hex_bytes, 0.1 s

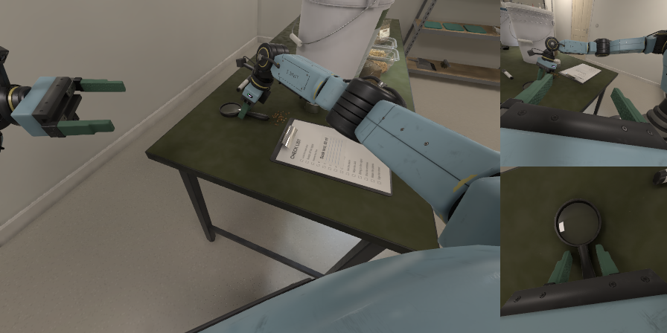R -18 401 618, -38 91 17, 41 0 91, 46. L -263 206 340, 97 10 20, 19 10 -98, 110. Camera 418, 0 75 66, 100 0 0

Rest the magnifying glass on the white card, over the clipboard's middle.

800800800800800800EE9800800800800800800000
